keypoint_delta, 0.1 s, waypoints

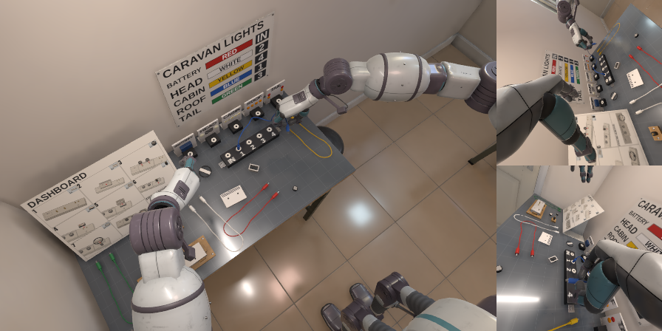R 138 962 583, -12 99 1, -97 -12 -21, 0, tips 24 43 134, 27 67 136, 9 55 79. L -202 787 280, -49 81 31, -54 0 -84, 119, tips 21 14 152, 30 -130 154, 6 -130 154. Base. Camera 1911, 0 92 40, 100 0 0

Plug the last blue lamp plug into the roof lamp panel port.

R486477527490491555482490549t501505497i501494496m500500501 L500500499500501500500500501t500500500m500500500 B499500500
